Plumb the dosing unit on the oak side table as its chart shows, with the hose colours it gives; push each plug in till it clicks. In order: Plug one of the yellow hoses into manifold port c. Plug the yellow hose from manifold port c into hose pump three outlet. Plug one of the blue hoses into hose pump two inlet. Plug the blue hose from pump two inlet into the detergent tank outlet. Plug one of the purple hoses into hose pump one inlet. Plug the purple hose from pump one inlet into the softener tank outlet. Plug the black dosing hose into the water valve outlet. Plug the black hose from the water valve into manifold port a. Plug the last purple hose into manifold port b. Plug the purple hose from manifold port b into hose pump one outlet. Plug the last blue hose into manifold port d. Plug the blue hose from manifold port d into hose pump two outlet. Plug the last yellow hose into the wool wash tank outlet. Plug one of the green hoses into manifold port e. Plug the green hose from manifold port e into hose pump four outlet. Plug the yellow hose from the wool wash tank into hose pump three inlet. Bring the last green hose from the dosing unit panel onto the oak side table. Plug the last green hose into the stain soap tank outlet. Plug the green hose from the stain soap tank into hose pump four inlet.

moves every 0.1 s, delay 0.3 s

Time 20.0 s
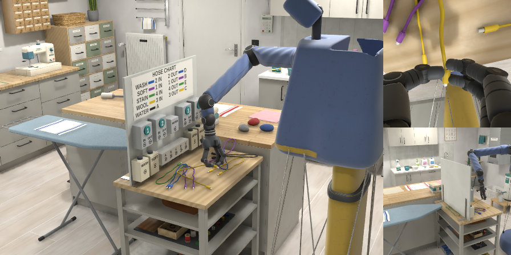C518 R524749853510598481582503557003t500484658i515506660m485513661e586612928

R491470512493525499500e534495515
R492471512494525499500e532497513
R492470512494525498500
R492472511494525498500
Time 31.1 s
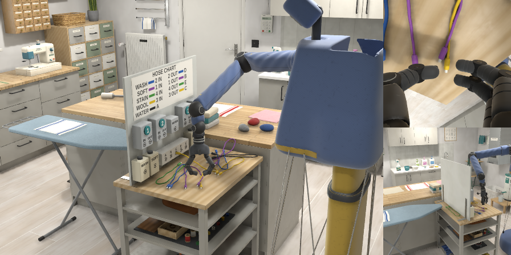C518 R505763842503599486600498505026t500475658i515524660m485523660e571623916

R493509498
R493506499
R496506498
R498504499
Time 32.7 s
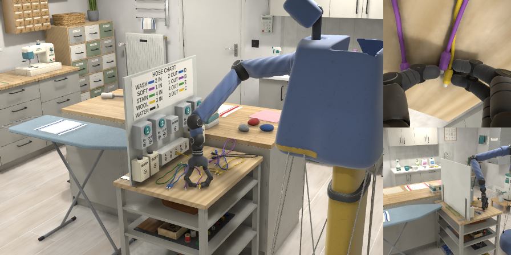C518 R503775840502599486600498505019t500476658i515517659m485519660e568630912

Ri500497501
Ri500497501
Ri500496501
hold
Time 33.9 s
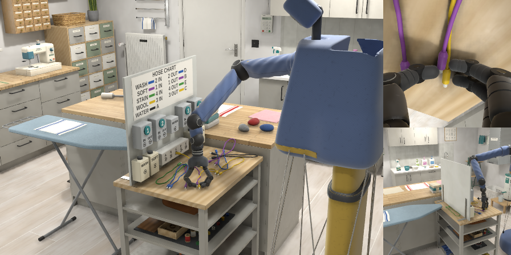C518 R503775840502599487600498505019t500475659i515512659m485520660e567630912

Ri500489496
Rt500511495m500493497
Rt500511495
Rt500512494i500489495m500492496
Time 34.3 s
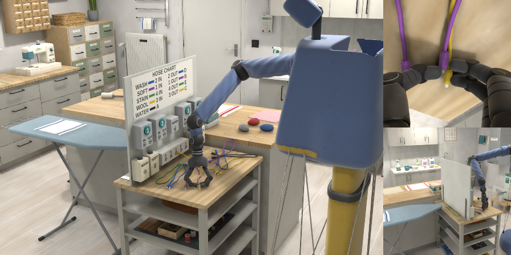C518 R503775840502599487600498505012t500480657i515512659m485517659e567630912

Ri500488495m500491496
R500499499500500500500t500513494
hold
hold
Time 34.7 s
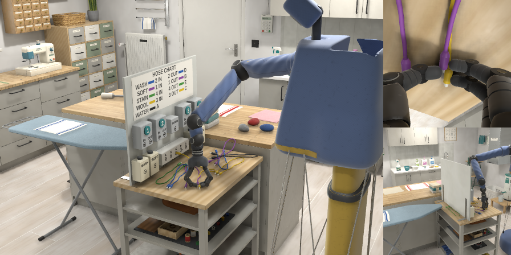C518 R503775840502599486600498505011t500480658i515512659m485517659e567630912

Rt500513493i500487494m500490496
hold
hold
hold
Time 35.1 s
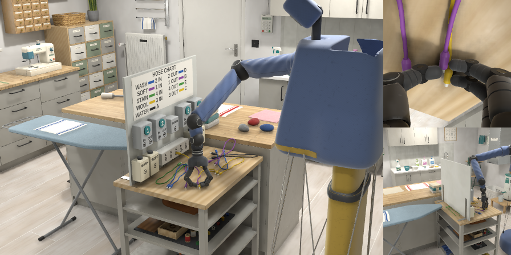C518 R503774840502599487600498505011t500481658i515512660m485517659e567630912

Ri500487494
Rt500514493m500490495
hold
hold
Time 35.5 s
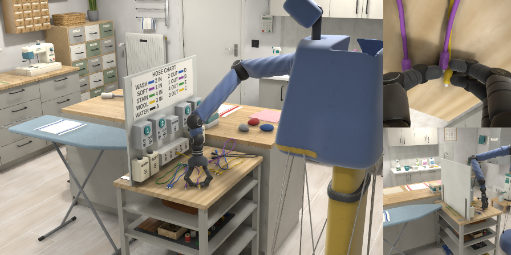C518 R503774840502599487600498505011t500481658i515512660m485516659e568630912

R500499499
hold
Rm500489495
Rt500514492i500486493
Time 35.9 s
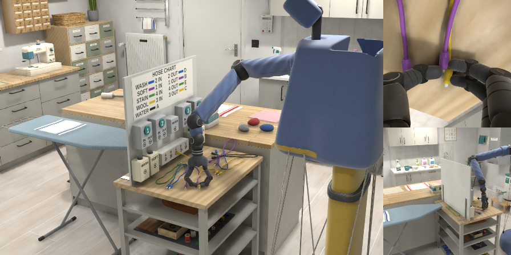C518 R503774840502599487600498505011t500481659i515512661m485516659e568630912

R500499499
hold
hold
hold
hold
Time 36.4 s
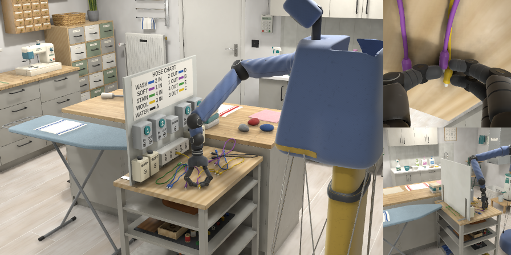C518 R503774840502599486600498505011t500481659i515511661m485516660e568630912

hold
hold
hold
hold
Rt500513493i500488494m500490496
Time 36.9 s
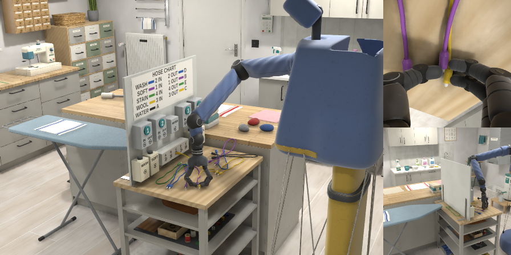C518 R503774840502599486600498505011t500481659i515511661m485516660e568630912

R501500498t500507496i500496496m500496498
R501501498t500500499i500506499m500502500
Rt500496500i500510499m500505501
Ri500509499m500506500
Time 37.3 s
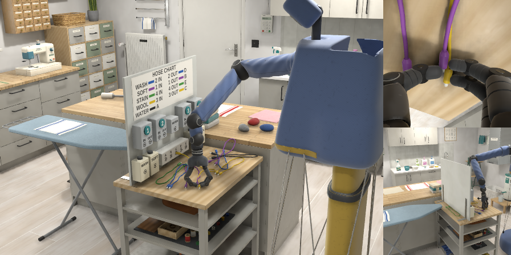C518 R503774840502599486600498505011t500481659i515512661m485516660e568630912

Rt500496500i500507499
Rt500498500i500505500m500502500
Rt500500499i500504501
Rt500501500
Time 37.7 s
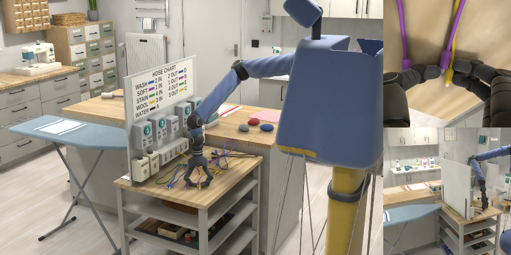C518 R503775840502599486600498505022t500477659i515521659m485522660e568630912

hold
R500499497i500501501m500499500
R500499493i500500502
R500499489
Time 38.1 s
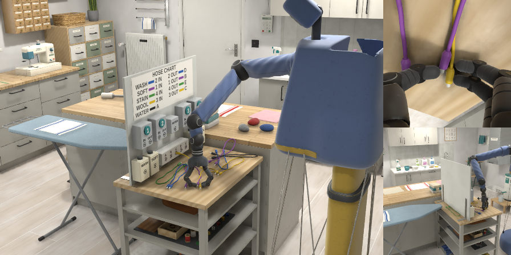C518 R503775840502599486600498505024t500477658i515524659m485522660e568630912

R500499488
R500500490i500500501
Ri500500501
Ri500500501
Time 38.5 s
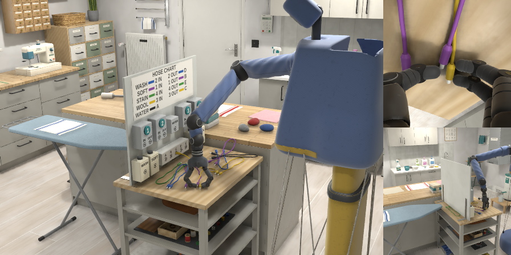C518 R503774836502599487600498505022t500477658i515523660m485521660e566631911

hold
Ri500500501
Rt500504500i500496501m500496500
Rt500505500i500495500m500495500
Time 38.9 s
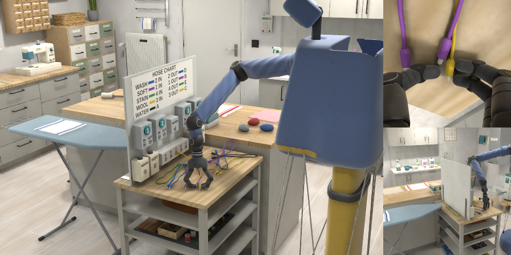C518 R503774835502599487600498505022t500477659i515522660m485521660e566631910

Rm500495500
Rt500503500i500495500m500495500
R501499499t500503500i500496500m500495500
Rt500503500i500501501m500495500
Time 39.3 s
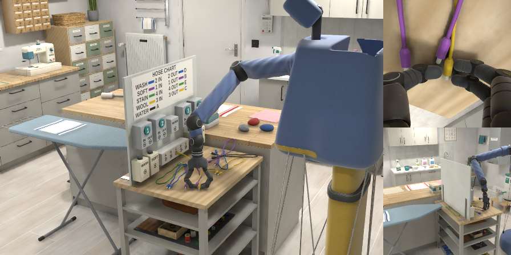C518 R503775835502599487600498505015t500481659i515519660m485518660e566631910

Rt500498500m500495500
Rm500495500
Rt500502498i500497499m500499499
Rt500507497i500495498m500499498
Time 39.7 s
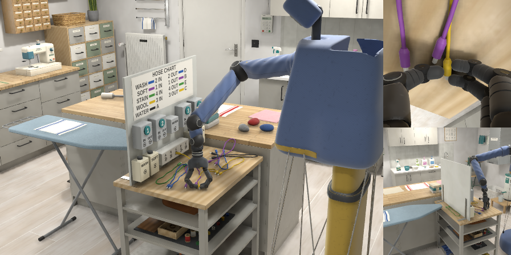C518 R503774835502599486600498505009t500483659i515517660m485512660e566631910

hold
R500499499t500505498
Ri500496499m500497499
hold
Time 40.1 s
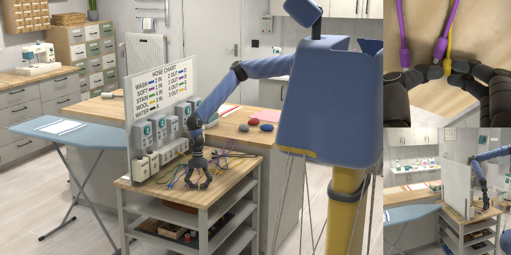C518 R503775835502599486600498505007t500484658i515516659m485512659e566631910

Rt500504498i500495498
Rt500505498m500496498
hold
Ri500495498
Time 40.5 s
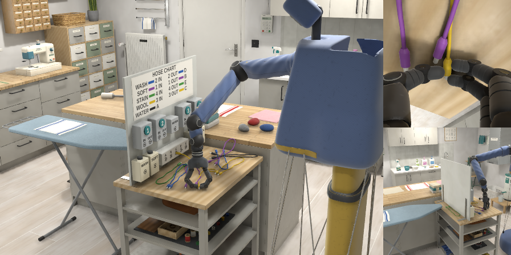C518 R503775835502599486600498505007t500484658i515516660m485511660e566631910

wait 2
Ri500494497
Rt500506497m500495498
R500500499
hold
Ri500493497
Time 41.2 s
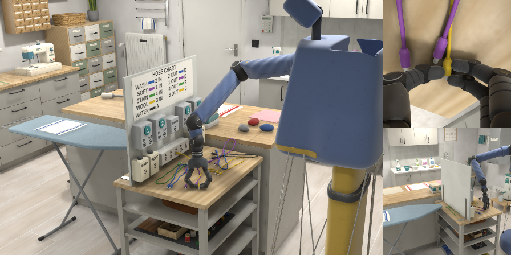C518 R503775835502599486600498505006t500485658i515515660m485511660e566631910

hold
hold
R500499491
R500497482
R500497476
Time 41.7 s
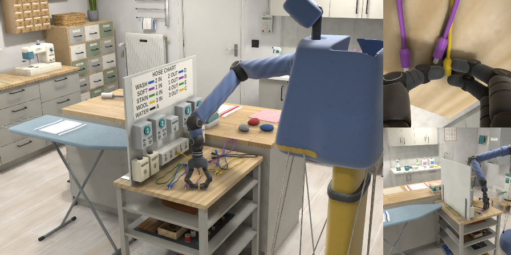C518 R503775835502599486600498505006t500485658i515515659m485511660e566631910

R499498475
R499499476
R500498479
R500498487
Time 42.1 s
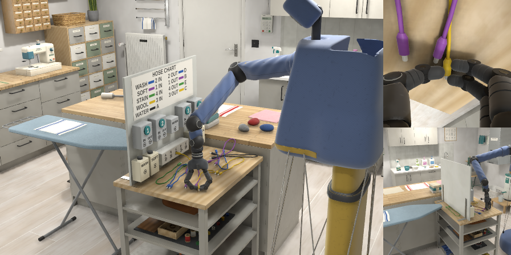C518 R502774827502599486600498505006t500485658i515515660m485511660e562633906

hold
hold
hold
hold
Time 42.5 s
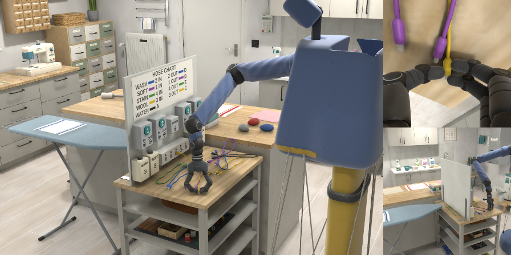C518 R502774822502599487600498505006t500485658i515515660m485511660e560634904

R503499499500497500500
R505499499500493500500
R505499499500491500500
R505499499500490500500
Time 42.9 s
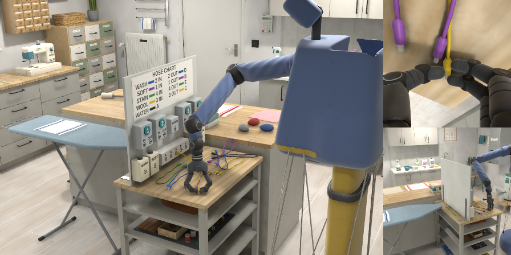C518 R503774822503599486600498507006t500485658i515515660m485511660e560634904

R506499499501490500500e496493498
R506498499501491500500e496493498
R505498499500491500500e497494499
R506499500500490500500
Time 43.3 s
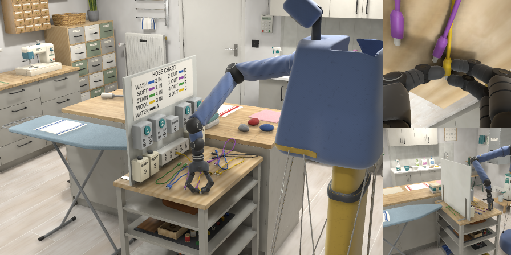C518 R505774822504599487598498519006t500485658i515515660m485511660e559633904

R506499500500490500500
R505499500500491500500
R505499501500491500500
R505498501500490500500
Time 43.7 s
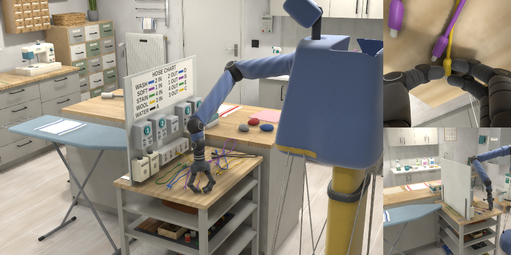C518 R507774822506599488594499534006t500485658i515515660m485511660e558629903

R505499501500490500500
R506499501501491500500
R506499501501491500500
R505499501500490500500
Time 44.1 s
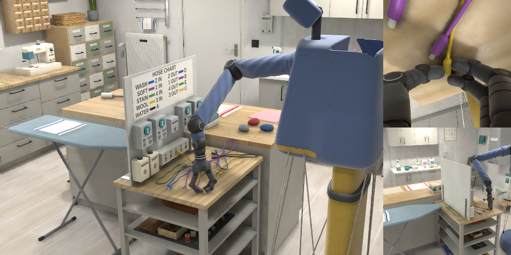C518 R509774823508599488588499548006t500485658i515515660m485511660e557627903

R505499501500490499500
R505498502500491500500
R504498502500491500500
R504499502500490500500
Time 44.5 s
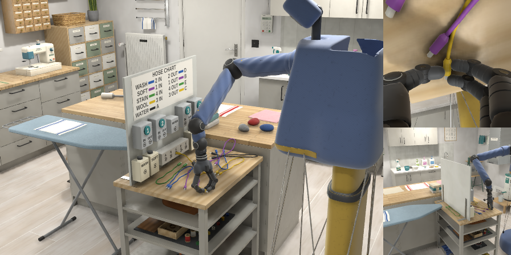C518 R511774824509599490581499558006t500485658i515515660m485511660e556626902

R504499502501490500500
R505499502501491500500
R505499502500492500500
R504499501500493500500
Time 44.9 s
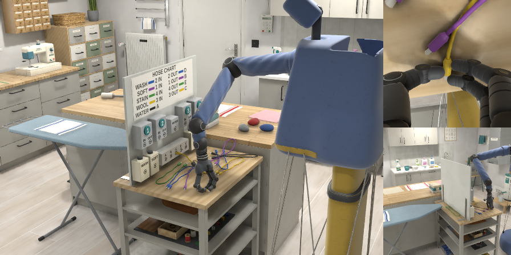C518 R513774826511599492571498570006t500485658i515515660m485511660e555624902

R502498500500495500500
hold
hold
hold
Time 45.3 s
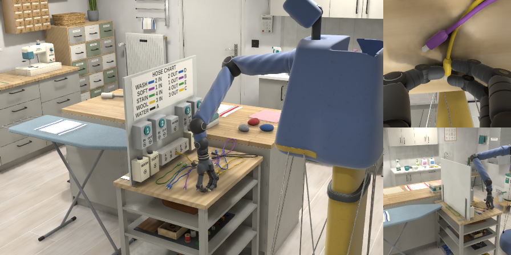C518 R515774827511599493563498577006t500485658i515515660m485511660e554622901

R500500499t500503499i500496498m500497499
Rt500501500i500499500m500499500
R501500499t500498500i500501500m500502500
R500500499t500497500i500503500m500503500
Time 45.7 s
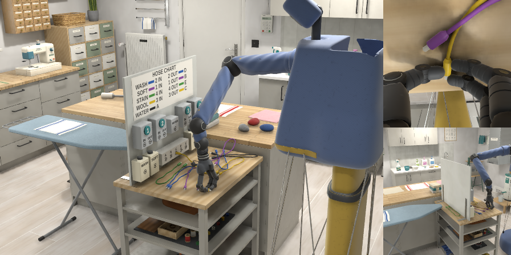C518 R515774827512599493563498578006t500485658i515515660m485511660e554622901

R498500501t500496500i500504500m500505500
R496500503t500492501i500509500m500511500
R494500504t500491501i500510500
R494500504t500493499i500509500
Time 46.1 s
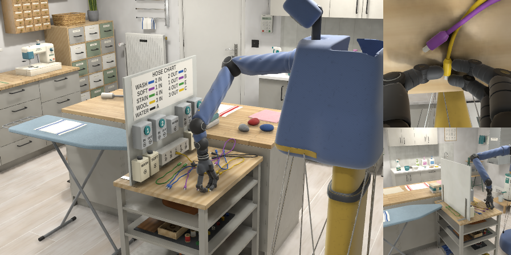C518 R514775827512599493563498578012t500481659i515518660m485514660e554622901

Rt500497500i500507501
hold
R500499499t500501500
Rt500502500i500503502
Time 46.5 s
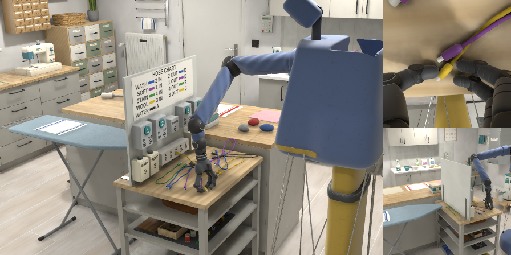C518 R512775829512599493563498578029t500473658i515526659m485523660e554622901

Ri500502502
R498498500500502500500
R496497501500505500500i500501502
R497498501500506500500i500500502
R499499499500506500500i500499501e502501502
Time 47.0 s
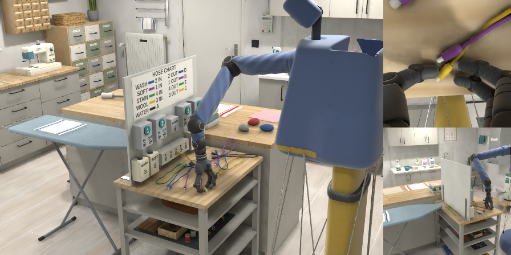C518 R512774829512599493564498577028t500475659i515528660m485523660e554622901

R500499499500507500500i500498501
R499500499500507500500
R499500499500507500500i500498500
R500500499500507500500
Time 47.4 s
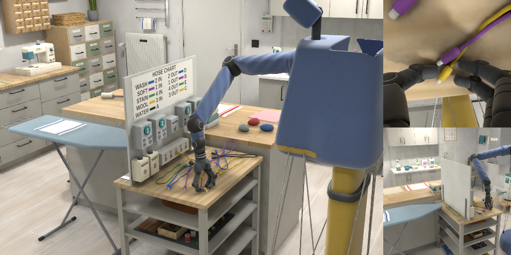C518 R511774830511599492571498570028t500475659i515527661m485523660e555622902

R500501499500507500500
R500500499500507500500i500499500
R500500499500507500500
R500500499500507500500
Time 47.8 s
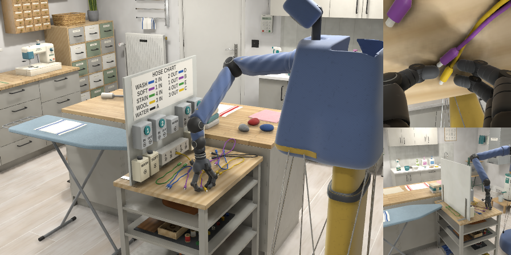C518 R510774830510599491578498562027t500475659i515525660m485523660e557624904

R500500499500507500500
R500500498500506500500
Ri500501501
Ri500502501
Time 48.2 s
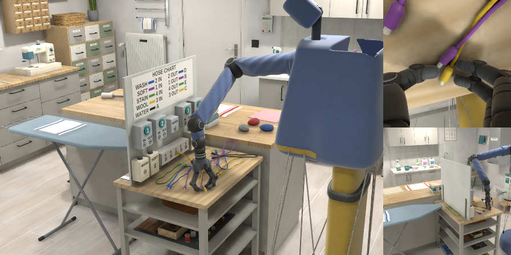C518 R510774830509599490584498554026t500475659i515524660m485523660e558626905

hold
hold
R501499500500502500500i500502501
R502498502500504500500
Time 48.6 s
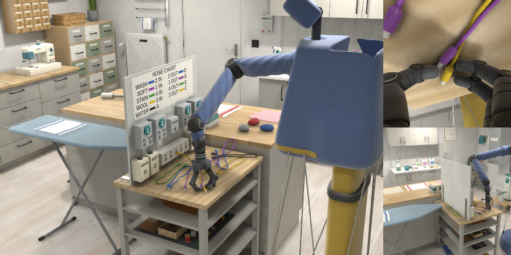C518 R510775830509599490586498551026t500475659i515524660m485523660e559626905

R502498502500506500500i500502501
R501498500500506500500i500502501
R500499499500506500500i500501500
R500499499500506500500i500499500
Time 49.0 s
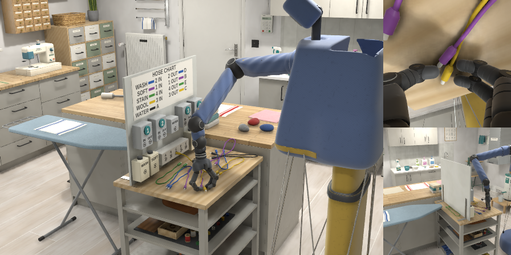C518 R510774831508599489588498547027t500475659i515525660m485523660e560626906

R500500499500506500500i500498499
R501500499500506501500i500497500
R501500499500506500500i500498500
R501500500500506500500
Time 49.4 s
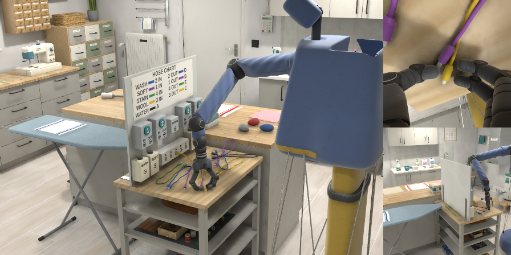C518 R510774831507599488592498539026t500475659i515525660m485523660e562628908

R500500500500505500500
R501500500500505500500
hold
hold
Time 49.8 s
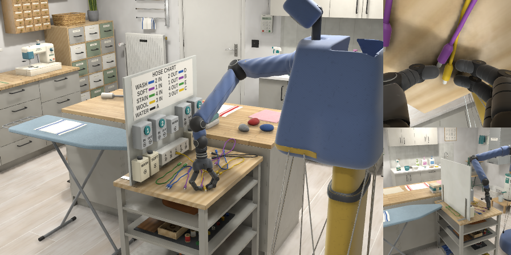C518 R510775831506599488595498531025t500475659i515522659m485523660e563629909

R500499498
Ri500502502
Ri500503502
Rt500501500i500501502m500499500
R500500501t500505500i500496501m500495500
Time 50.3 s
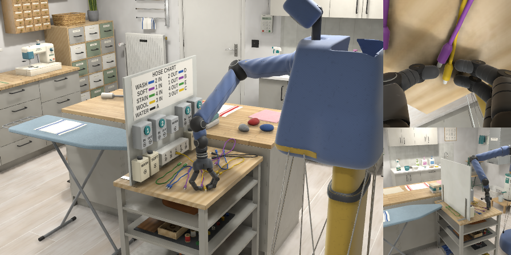C518 R510775831506599488596498528025t500475659i515522659m485523660e564630909

R499502504
R499502505t500505500i500495500m500495500
R499502502t500498500i500496501m500495500
Ri500496501m500495500
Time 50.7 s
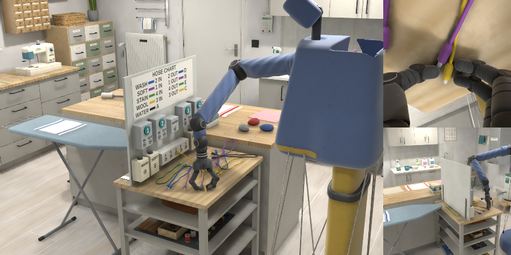C518 R510775831506599488596498528020t500478659i515520659m485521660e564629909

Ri500502501m500495500
Rm500495500
Rm500495500
Rm500495500
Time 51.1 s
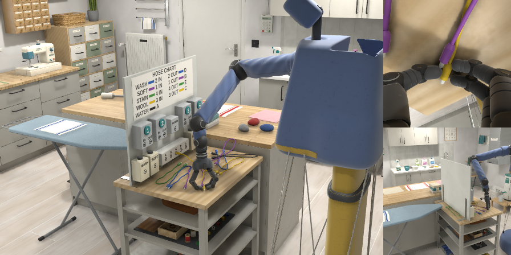C518 R510775832506599488596498528015t500478658i515515658m485515660e564629909

Rm500495500
Rt500506499i500498501m500497498
Rt500511496i500495499m500495496
Rt500514494i500492497m500492494
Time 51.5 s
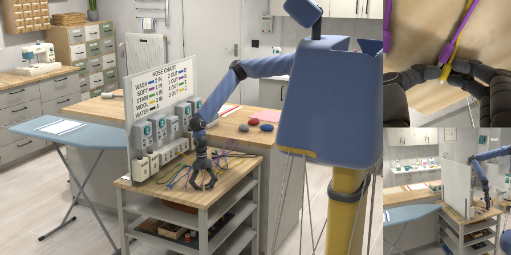C518 R510775832506599488596498528013t500478658i515517658m485510660e564630909

Rt500513494i500491497m500490494
Ri500491497
hold
Rt500512494i500491497m500489494
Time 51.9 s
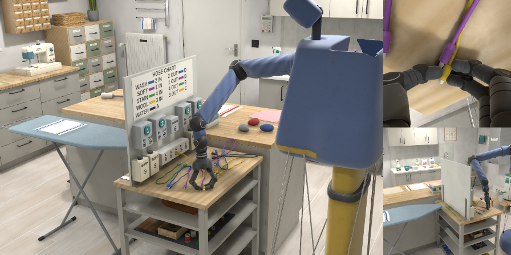C518 R510775832506599488596498528008t500482657i515516658m485510660e564630909

hold
hold
hold
hold
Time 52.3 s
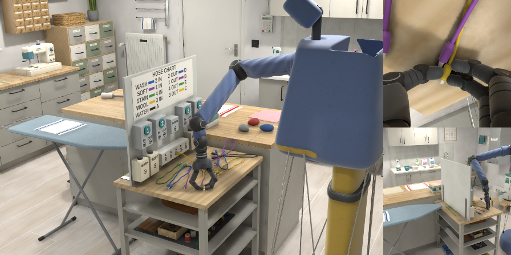C518 R510775832506599488596498528007t500482658i515515658m485510660e564630909

hold
hold
hold
hold
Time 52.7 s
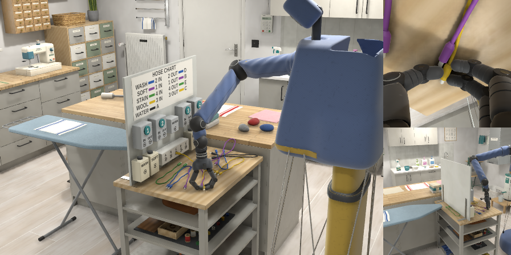C518 R510775832506599488596498528007t500483658i515515658m485510660e564630909

R499492500499501501500
R498482501499502502500t500510495i500492498m500490495e506488508
R496469503499503502500t500509496i500493498m500491496
R494460504500505501500t500507497i500495498m500493497
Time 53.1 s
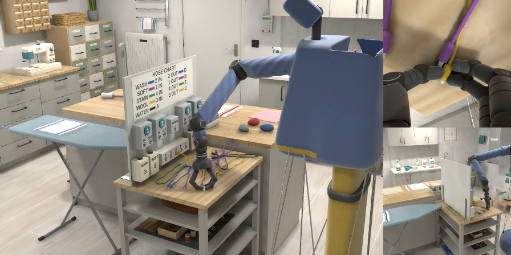C518 R510775832505599488596498528007t500483658i515515658m485510660e565629910

R492453507500506500500i500494498
R493450507500506499500t500508496i500493497m500491496
R496448508500505499500t500509495m500491495e509466511
R499448508500505499500t500510495i500492496m500490495
